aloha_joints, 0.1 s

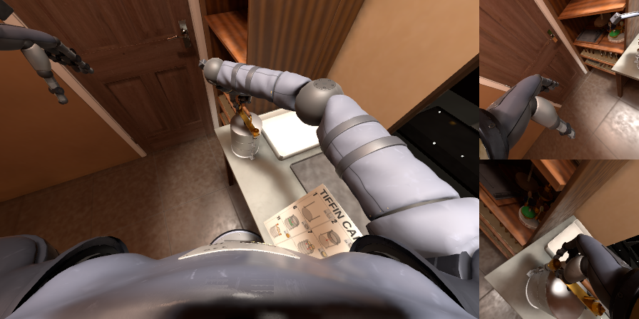R joints 83 -6 -96 48 53 -91 106, 668 1 1008, 0 0 -100, 66 -75 0, 6, tips 6 32 124, 21 61 126, 6 45 69, -10 42 62, -22 41 55. L joints 62 77 -29 112 78 -91 28, 480 401 1242, 0 0 -100, -100 0 0, 96, tips 15 12 123, 21 -106 124, 4 -106 125, -13 -107 122, -28 -104 102. Torso joints 789. Base. Camera 118 0 1484, 51 0 -86, 0 -100 0
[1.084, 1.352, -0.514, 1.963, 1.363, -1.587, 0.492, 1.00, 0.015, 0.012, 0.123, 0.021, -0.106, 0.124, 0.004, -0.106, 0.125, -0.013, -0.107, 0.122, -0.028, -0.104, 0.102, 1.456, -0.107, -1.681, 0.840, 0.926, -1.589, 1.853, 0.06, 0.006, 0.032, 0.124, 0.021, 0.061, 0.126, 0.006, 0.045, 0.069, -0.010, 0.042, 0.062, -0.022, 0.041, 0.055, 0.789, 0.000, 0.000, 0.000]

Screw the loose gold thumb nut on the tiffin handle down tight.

[1.082, 1.355, -0.513, 1.963, 1.365, -1.584, 0.491, 1.00, 0.015, 0.012, 0.123, 0.021, -0.106, 0.124, 0.004, -0.106, 0.125, -0.013, -0.107, 0.122, -0.028, -0.104, 0.102, 1.456, -0.111, -1.680, 0.835, 0.927, -1.591, 1.852, 0.00, 0.019, 0.042, 0.121, 0.017, 0.050, 0.122, 0.006, 0.045, 0.069, -0.010, 0.042, 0.062, -0.022, 0.041, 0.056, 0.789, 0.000, 0.000, 0.000]
